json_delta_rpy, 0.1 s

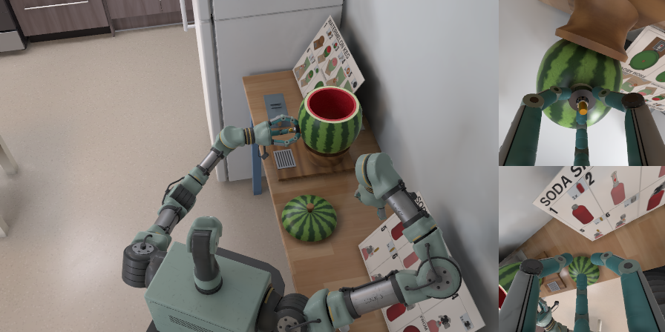R 419 -339 1110, 32 -11 -94, -80 50 -33, 33, tips 0 -25 146, 21 12 146, -21 12 146. L 750 4 970, 52 -86 0, 55 33 -76, 35, tips 0 26 147, 21 -14 146, -22 -13 146. Base. Camera -492 -344 2286, 60 25 -76, 36 -93 -3

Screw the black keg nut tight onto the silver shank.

{"left": {"position": {"x": 0.0, "y": 0.2, "z": 0.3}, "rotation": {"roll": 6.6, "pitch": -10.4, "yaw": -0.6}, "grip": 0.14}}
